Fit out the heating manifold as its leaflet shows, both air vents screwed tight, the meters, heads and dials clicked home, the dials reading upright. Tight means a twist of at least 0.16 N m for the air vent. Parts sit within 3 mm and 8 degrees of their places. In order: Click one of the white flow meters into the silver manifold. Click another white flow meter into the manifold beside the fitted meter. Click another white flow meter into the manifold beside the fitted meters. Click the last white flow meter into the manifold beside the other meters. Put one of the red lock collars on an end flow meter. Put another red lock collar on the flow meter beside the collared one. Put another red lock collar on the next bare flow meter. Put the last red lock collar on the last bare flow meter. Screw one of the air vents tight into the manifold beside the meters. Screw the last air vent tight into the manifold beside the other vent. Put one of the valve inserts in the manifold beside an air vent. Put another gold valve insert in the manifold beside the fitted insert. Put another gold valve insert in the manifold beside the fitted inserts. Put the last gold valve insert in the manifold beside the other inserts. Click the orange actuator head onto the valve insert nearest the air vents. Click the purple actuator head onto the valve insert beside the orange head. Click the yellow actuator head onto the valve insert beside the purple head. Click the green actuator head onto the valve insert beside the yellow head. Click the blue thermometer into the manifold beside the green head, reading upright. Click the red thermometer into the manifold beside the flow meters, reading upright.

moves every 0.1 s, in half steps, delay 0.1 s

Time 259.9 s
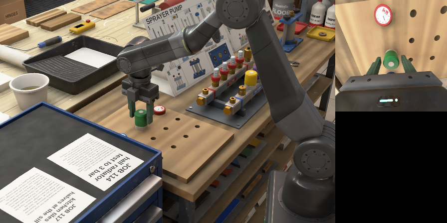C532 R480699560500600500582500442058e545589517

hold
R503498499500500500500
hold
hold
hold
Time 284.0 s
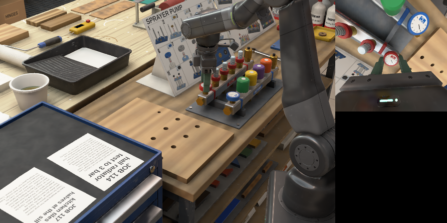C532 R533689595500600501509501400042e571579527

hold
hold
R501506498
R501498498
R501496498
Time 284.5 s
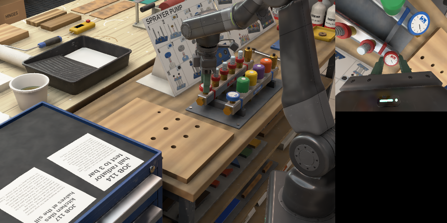C532 R533689595500600500509500400041e571580527

hold
hold
R501498498500500500515
R501500498
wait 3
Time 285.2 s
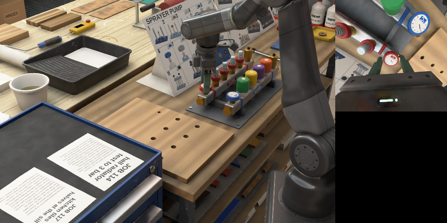C532 R533689595500600500509500400057e571580527

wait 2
R501482498
R501462498
R502438496
R502420496500500500540
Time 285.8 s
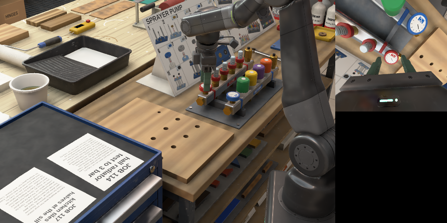C532 R533687595500600500509500400056e572579526

R501406492500500500540
R501406483500500500540
R498420458500500500540
R496438433500500500525
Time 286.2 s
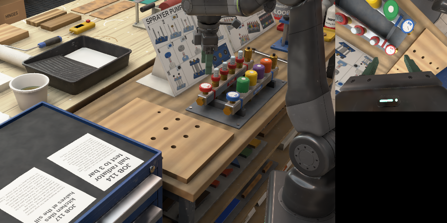C532 R533669594500600500509500400073e578575519

R492454414
R493464408
R494472411
R495476420
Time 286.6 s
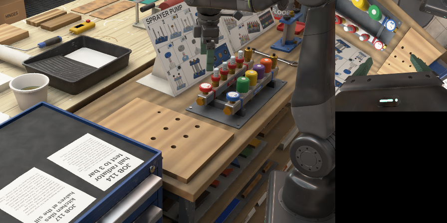C532 R531657579500600501509501400109e587572507

R495482439
R498488458
R499494476
R499496487
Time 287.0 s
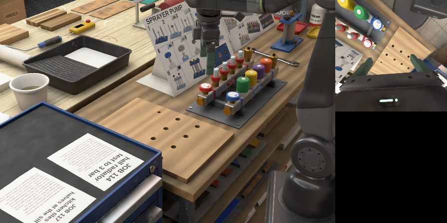C532 R530652563500600501509501400109e594571500

hold
hold
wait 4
R498500499
hold
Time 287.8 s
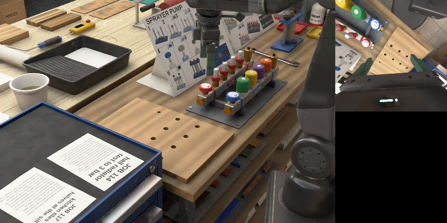C532 R530652562500600500509500400109e594571499

hold
hold
hold
hold
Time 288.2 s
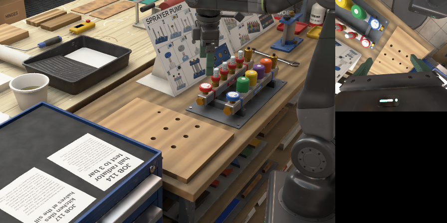C532 R530652562500600500509500400109e594571499

hold
hold
hold
hold
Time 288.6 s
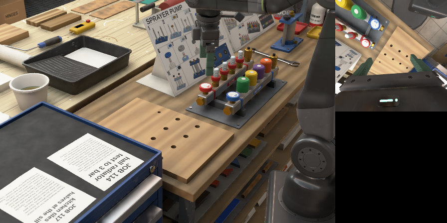C532 R530652562500600500509500400109e594571499

done
